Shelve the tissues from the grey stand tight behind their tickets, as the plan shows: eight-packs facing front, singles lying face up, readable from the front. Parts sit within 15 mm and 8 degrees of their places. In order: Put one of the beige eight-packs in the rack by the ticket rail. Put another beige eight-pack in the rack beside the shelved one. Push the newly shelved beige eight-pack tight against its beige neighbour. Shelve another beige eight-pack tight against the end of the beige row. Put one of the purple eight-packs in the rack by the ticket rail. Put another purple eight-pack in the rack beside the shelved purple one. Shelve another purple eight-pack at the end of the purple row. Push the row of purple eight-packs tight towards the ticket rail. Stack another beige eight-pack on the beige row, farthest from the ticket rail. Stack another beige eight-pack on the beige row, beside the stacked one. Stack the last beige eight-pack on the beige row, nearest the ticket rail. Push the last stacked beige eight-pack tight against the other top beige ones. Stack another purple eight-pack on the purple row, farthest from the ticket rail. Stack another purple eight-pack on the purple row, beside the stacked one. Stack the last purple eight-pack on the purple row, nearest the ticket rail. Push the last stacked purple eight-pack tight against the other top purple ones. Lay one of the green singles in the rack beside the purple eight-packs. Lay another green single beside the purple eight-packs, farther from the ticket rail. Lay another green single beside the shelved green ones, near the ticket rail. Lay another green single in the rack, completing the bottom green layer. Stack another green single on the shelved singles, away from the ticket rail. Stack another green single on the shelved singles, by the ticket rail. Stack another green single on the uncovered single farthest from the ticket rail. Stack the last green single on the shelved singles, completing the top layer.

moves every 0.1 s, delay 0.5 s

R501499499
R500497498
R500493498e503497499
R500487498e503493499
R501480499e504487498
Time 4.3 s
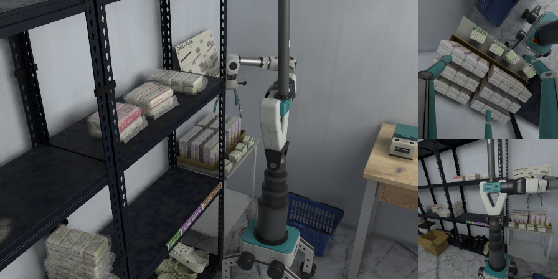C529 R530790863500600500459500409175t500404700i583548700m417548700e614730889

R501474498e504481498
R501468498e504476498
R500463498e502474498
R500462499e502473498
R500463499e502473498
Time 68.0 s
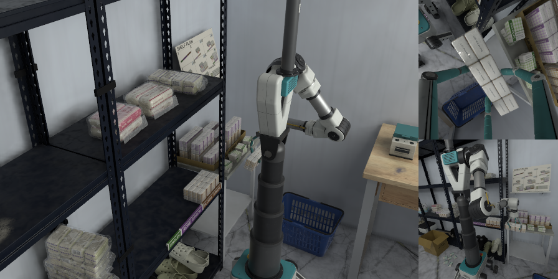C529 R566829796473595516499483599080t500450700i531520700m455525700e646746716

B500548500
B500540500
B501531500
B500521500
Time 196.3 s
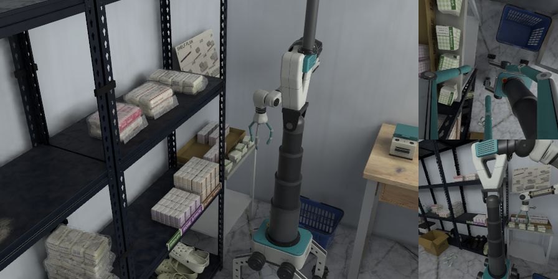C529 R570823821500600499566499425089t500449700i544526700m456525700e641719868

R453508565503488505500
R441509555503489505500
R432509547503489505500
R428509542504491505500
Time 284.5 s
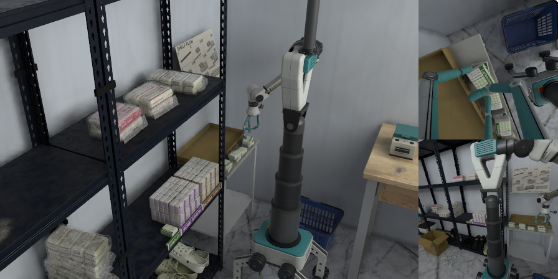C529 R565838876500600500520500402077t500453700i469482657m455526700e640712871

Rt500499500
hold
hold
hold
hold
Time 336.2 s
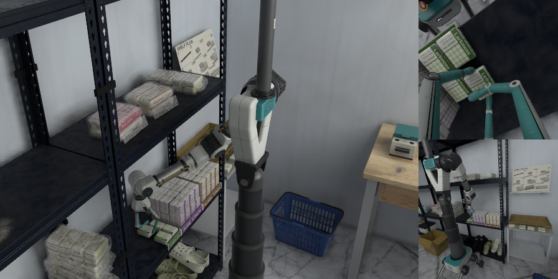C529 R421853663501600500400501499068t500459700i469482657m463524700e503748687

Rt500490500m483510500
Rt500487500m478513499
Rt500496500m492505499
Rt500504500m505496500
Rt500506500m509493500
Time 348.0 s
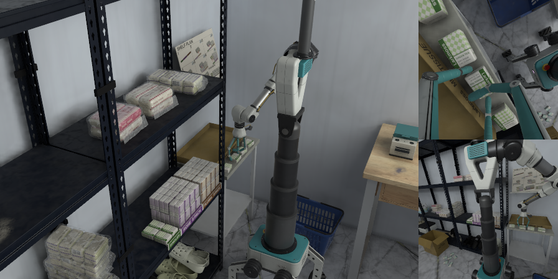C529 R542852833501600500504500400078t500453700i469482657m453527700e608721857

hold
hold
Rt500505499m508494499
Rt500508499m511490498
Rt500511499m514486497
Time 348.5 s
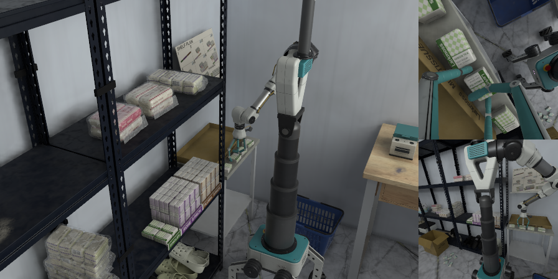C529 R542854833501600500504500400078t500453700i469482657m453527700e608722856

Rt500512498m516483496
Rt500514498m516480496
Rt500516498m517477495
hold
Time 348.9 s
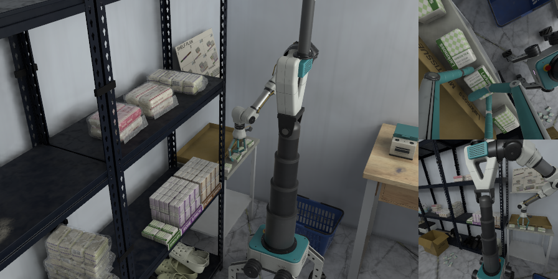C529 R542854833500600500504500400069t500457700i469482657m462524700e608722856

hold
hold
R501484499
R501473500
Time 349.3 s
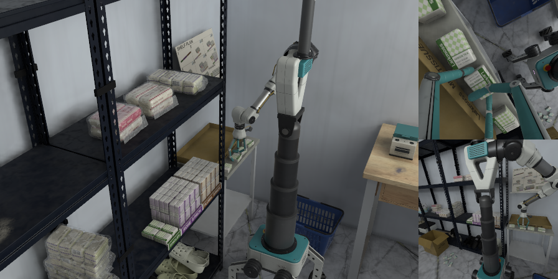C529 R542854833501600500504500400068t500458700i469482657m464524700e608722856

R500472500
hold
hold
hold
hold
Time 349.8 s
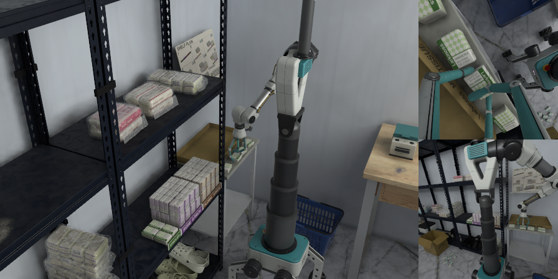C529 R543853833501600500504500400068t500458700i469482657m463523700e608721857

hold
hold
R516497491
R534495482
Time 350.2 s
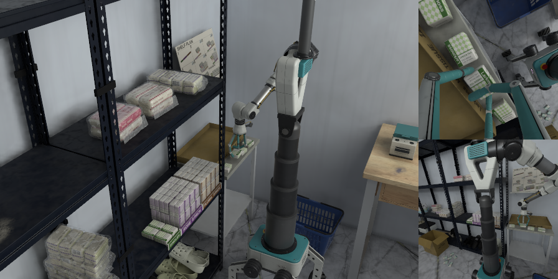C529 R543846833500600500503500400068t500458700i469482657m463523700e610718859

R554492472
R565491466
R562491467
R552492472
R534494481
R519496489
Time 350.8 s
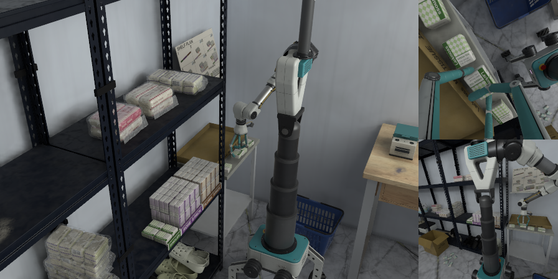C529 R546846831501600500504500400068t500458700i469482657m463523700e613718859

hold
hold
hold
hold
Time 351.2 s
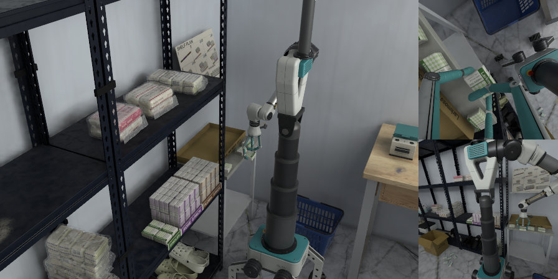C529 R564844822500600501504501400068t500458700i469482657m463523700e625715859

B500501500
B500506500
B500514500
B501524500
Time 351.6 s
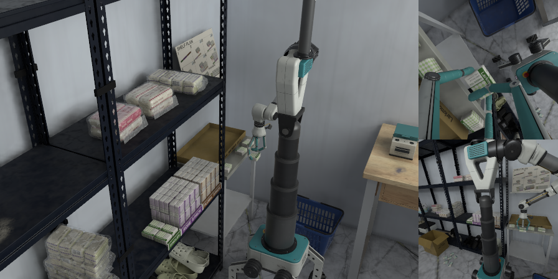C529 R569843819500600500504500400068t500458700i469482657m463523700e628714859

B501534500
B501544500
B501551500
B501557500
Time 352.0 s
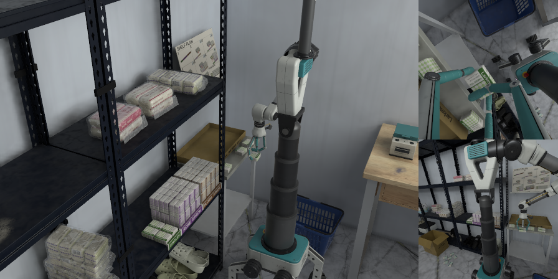C529 R569843819500600500504500400068t500458700i469482657m463523700e628714859

B501562499
B501566499
B501568500
B501569500
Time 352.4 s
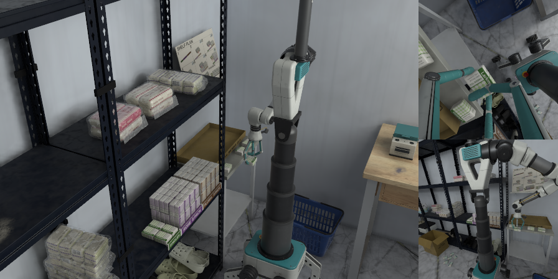C529 R562843807500600500504500400068t500458700i469482657m463523700e620715847

B502569500
B502567500
B501563500
B501558500
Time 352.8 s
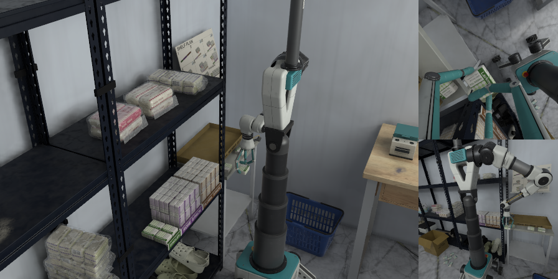C529 R550843784500600500503500400068t500458700i469482657m463523700e608715824

B501552500
B501544499
B500535499
B500526500
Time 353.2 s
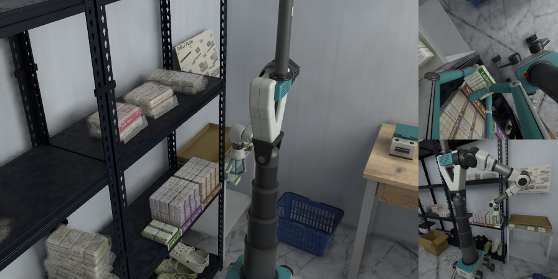C529 R535843758501600500503500400068t500458700i469482657m463523700e594715798

B500516500
hold
hold
hold
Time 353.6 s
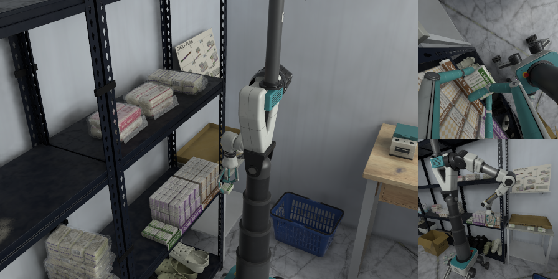C529 R524843736501600501503501400068t500458700i469482657m463523700e584714778

hold
hold
hold
hold
